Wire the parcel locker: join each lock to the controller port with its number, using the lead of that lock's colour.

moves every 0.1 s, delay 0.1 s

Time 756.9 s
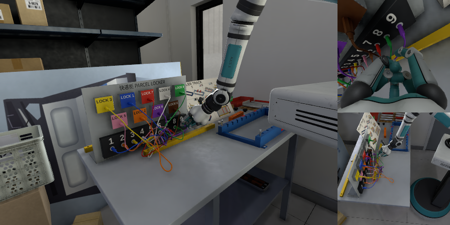C515 R513579457441567545537572442026t500517622i516495646m485479574r513485597l484495647e571443391

R493504505t500511480
hold
Rt500511483
hold
R500499500
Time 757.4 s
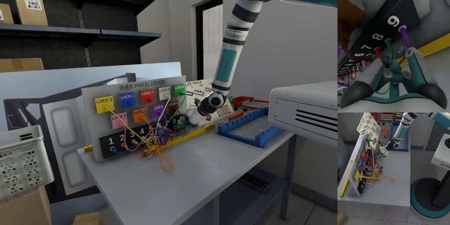C515 R509581459441567545537572442026t500517621i516495646m485479574r513485597l484495647e568447393

R498502502
R496505504t500511481
R495506504t500511480
R496504504
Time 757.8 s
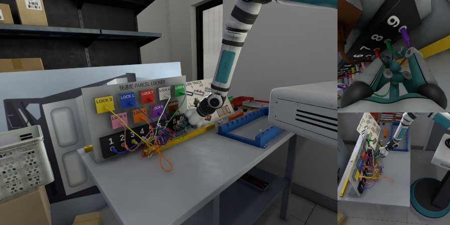C515 R508583461441567545537572442026t500517621i516495646m485479574r513485597l484495647e567450394

R498502502t500511483
hold
hold
Ri498500500
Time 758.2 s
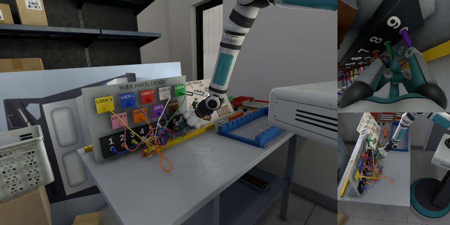C515 R507584461441567545537572442026t500517622i516495646m485479574r513485597l484495647e566451394

Rt500511481i492502499l508503499
Rt500511480
Ri492503499l509503499
Rt500511483i494502499
Ri492503497l506501498
